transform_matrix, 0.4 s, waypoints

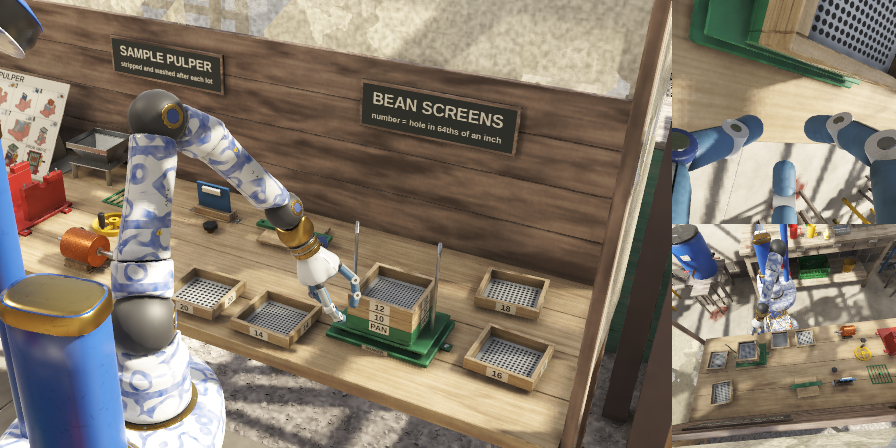R 414 -255 923, 9 -47 -88, -40 -83 40, 34, tips 0 -25 146, 21 13 146, -22 13 146. Base. Camera -932 -564 1859, 86 21 -47, 25 -97 3
matrix: 0.912 -0.401 0.090 0.414 -0.318 -0.826 -0.465 -0.255 0.261 0.395 -0.881 0.923; gripper: 0.034; thumb: 0.000 -0.025 0.146; index: 0.021 0.013 0.146; middle: -0.022 0.013 0.146
base: 0.000 0.000 0.000

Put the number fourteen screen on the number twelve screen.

matrix: 0.996 -0.090 -0.013 0.355 -0.091 -0.979 -0.183 -0.219 0.004 0.184 -0.983 0.902; gripper: 0.035; thumb: 0.000 -0.026 0.146; index: 0.022 0.013 0.146; middle: -0.022 0.013 0.147
